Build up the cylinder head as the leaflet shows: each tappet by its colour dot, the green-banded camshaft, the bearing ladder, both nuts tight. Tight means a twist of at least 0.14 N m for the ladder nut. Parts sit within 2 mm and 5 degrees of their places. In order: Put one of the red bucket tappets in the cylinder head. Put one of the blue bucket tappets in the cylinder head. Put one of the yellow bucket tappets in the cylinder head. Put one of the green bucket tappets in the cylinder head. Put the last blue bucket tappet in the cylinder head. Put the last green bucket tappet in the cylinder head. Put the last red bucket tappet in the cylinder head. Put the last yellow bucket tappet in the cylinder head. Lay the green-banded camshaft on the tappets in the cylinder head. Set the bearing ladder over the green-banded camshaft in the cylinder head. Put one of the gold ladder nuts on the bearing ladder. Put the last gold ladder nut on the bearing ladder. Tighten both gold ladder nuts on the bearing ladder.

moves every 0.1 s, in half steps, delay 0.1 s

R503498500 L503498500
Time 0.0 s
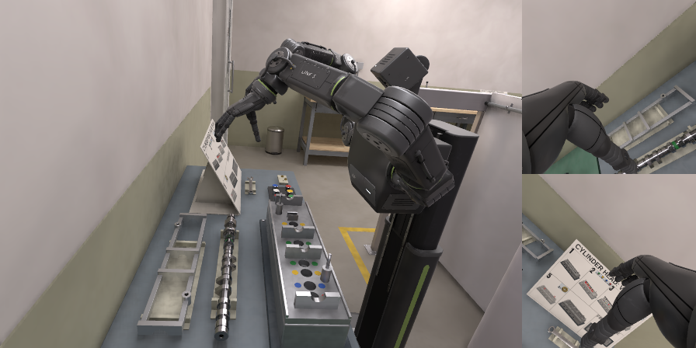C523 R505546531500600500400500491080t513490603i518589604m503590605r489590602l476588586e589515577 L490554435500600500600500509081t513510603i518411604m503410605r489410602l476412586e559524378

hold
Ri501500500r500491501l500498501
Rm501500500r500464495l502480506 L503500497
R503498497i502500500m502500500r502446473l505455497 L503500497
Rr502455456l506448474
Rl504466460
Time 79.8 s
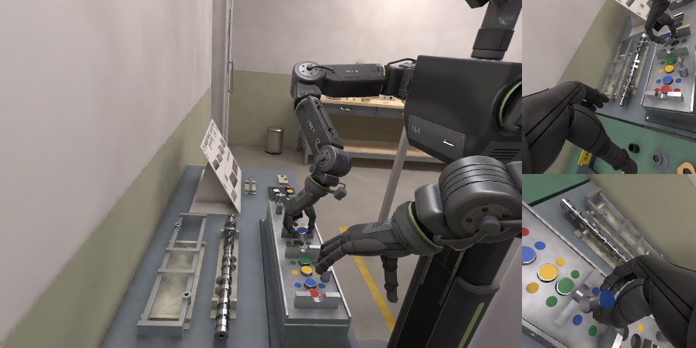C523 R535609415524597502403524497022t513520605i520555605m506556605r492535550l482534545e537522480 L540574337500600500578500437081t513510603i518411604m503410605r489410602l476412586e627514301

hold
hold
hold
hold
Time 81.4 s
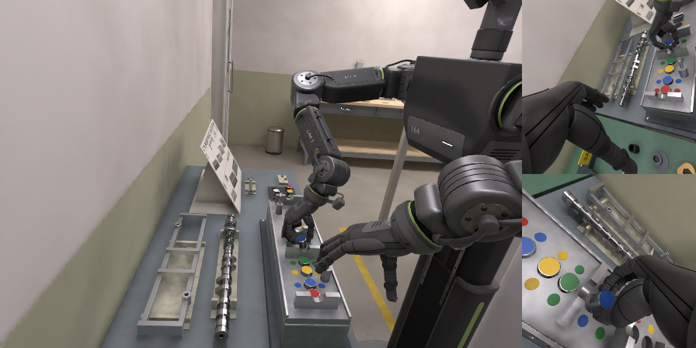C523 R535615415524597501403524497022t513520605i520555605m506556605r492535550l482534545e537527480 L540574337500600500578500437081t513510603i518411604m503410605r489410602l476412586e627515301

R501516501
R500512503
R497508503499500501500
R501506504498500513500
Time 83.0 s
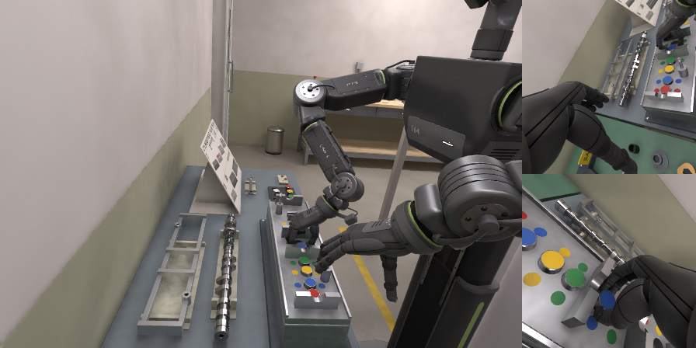C523 R536620415500600500400500497022t512520604i520554605m506556605r492535550l482534545e539533475 L540574337500600500578500437081t513510603i518411604m503410605r489410602l476412586e627515301

Rt500499500i500501500m500501500
Rt500498500i500502500m500502500
Rt500498500i500503500m500503500
Rt500496500i500504500m500504500
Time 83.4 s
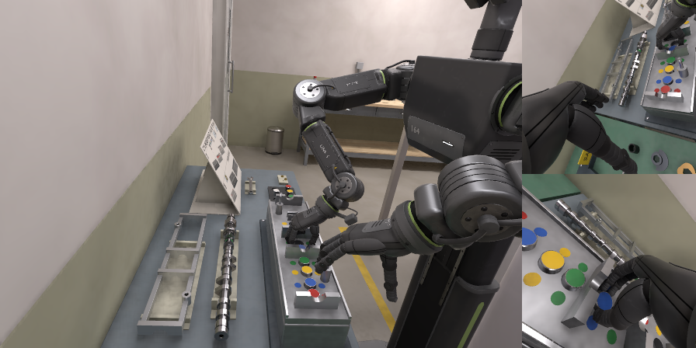C523 R536620415500600500400500497026t512518604i520556605m506558605r492535550l482534545e539533475 L540574337500600500578500437081t513510603i518411604m503410605r489410602l476412586e627515301

Rt500498500i500505500r500500502l500500501
Rr500498503l501499502
Rt501501500l501498503
R503494503r500499503
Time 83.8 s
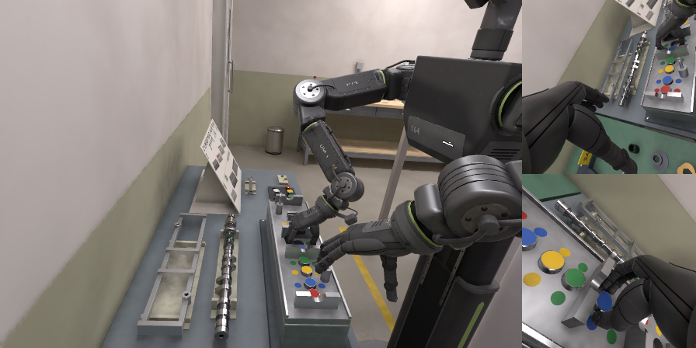C523 R536620415500600500400500497033t512516604i520561605m506562605r492534552l482533547e539533475 L540574337500600500578500437081t513510603i518411604m503410605r489410602l476412586e627515301

R500468503l500500501
R500438503l500500501
R498410513i499500500r500500502e488438522
R499398528l500500501e487418531
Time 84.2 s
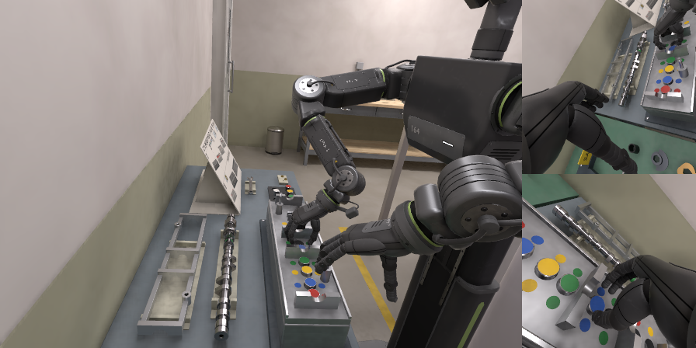C523 R536614415500600500400500497032t512517604i520562605m506562605r492533554l482532549e538531476 L540574337500600500578500437081t513510603i518411604m503410605r489410602l476412586e627515301

R497414565e490390539 Le499500501
R497438606e497386559
R496466639l500501501e506410595
R496482656e518450632
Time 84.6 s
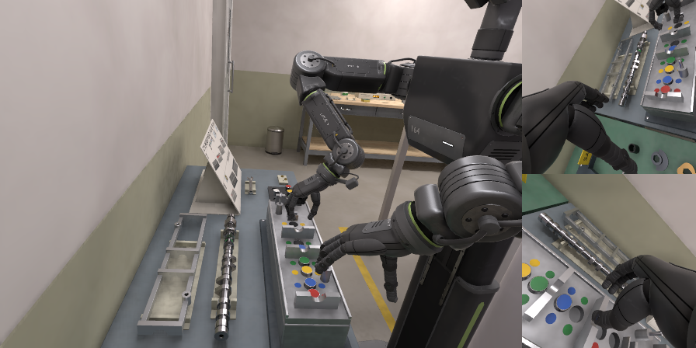C523 R535600426499600499400499497032t512517604i520562605m506562605r492533555l482532549e536515483 L540574337500600500578500437081t513510603i518411604m503410605r489410602l476412586e627515301

R497490660e531472653
R498492661e555500680
R498494658e587524702
R500498657e625548714
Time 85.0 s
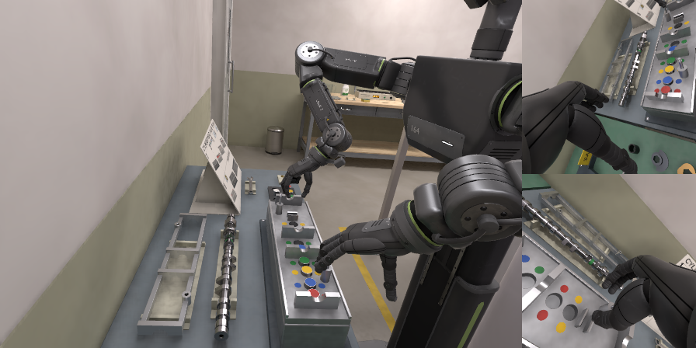C523 R534598453500600499400500497032t512517604i520562605m506562605r492533555l482533550e541508508 L540574337500600500578500437081t513510603i518411604m503410605r489410602l476412586e627514301

R501504659e659556701
R504512659501502501500e683556671 Le494498500
R508530655501512501500e678552630
R514548649501522501500e656542588
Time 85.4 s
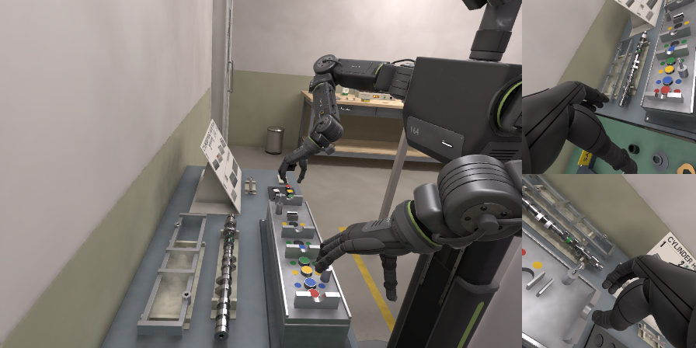C523 R535599479501600499400500497032t512517604i520562605m506562605r492533555l482533550e566516542 L540574337500600500578500437081t513510603i518411604m503410605r489410602l476412586e627515301

R522568643501530501500e617530551
R525582634501534501500e581518529
R528588626500536500500
R531592623500536500500
